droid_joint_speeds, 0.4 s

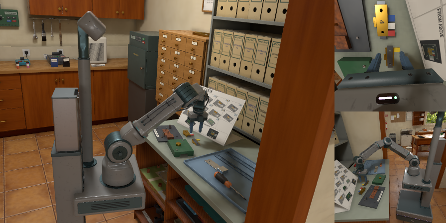R joints -3 51 53 80 -39 68 -36, 553 339 65, -2 4 -100, 100 9 -1, 49. Torso joints 391. Base. Camera -33 -1119 750, 25 91 -35, 97 -24 7

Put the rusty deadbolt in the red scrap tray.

[0.34, 0.16, 0.51, 0.25, 0.07, -0.05, -0.97, 0.55, -0.002, 0.000, 0.000, 0.000]
